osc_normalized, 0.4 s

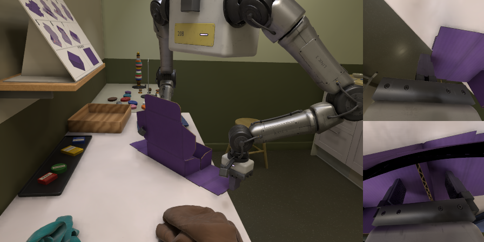R 118 -138 16, 5 0 -100, 9 -100 0, 90. L 77 241 20, 0 -1 -100, 10 -100 1, 0. Base. Camera 703 710 507, -60 -73 -33, -78 62 4

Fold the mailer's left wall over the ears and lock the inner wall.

[0.000, 0.000, 0.000, 0.000, 0.000, 0.000, -0.92, -0.028, 0.000, -0.021, 0.000, 0.000, 0.000, 1.00, 0.000, 0.000, 0.000]
